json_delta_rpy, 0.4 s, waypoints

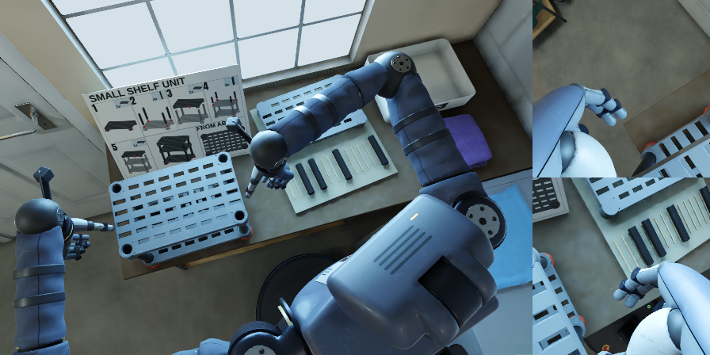R 384 48 1133, -14 52 -84, 23 -81 -54, 58, tips 15 10 124, 24 84 126, 6 83 125, -10 40 66, -22 40 59. L 476 440 1133, -12 -47 -88, -20 -85 48, 72, tips 15 -3 124, 24 -90 125, 6 -90 125, -10 -40 66, -21 -39 59. Base. Camera 135 170 1976, 29 -17 -94, -51 -86 0

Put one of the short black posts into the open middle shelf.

{"right": {"position": {"x": -1.1, "y": -6.4, "z": 4.7}, "rotation": {"roll": -0.1, "pitch": 0.2, "yaw": 0.1}, "thumb": {"thumb_x": 0.1, "thumb_y": 0.1, "thumb_z": 0.0}, "index": {"index_x": 0.2, "index_y": -0.8, "index_z": -0.3}, "ring": {"ring_x": 0.0, "ring_y": 0.0, "ring_z": 0.1}, "little": {"little_x": 0.2, "little_y": 0.0, "little_z": 0.0}}, "left": {"position": {"x": 1.9, "y": 6.8, "z": 4.3}, "rotation": {"roll": 0.2, "pitch": -0.1, "yaw": 0.0}, "thumb": {"thumb_x": -0.1, "thumb_y": 0.2, "thumb_z": 0.0}, "index": {"index_x": -0.1, "index_y": -0.3, "index_z": 0.0}, "middle": {"middle_x": -0.1, "middle_y": -0.4, "middle_z": 0.0}, "little": {"little_x": 0.6, "little_y": 0.5, "little_z": 0.3}}}
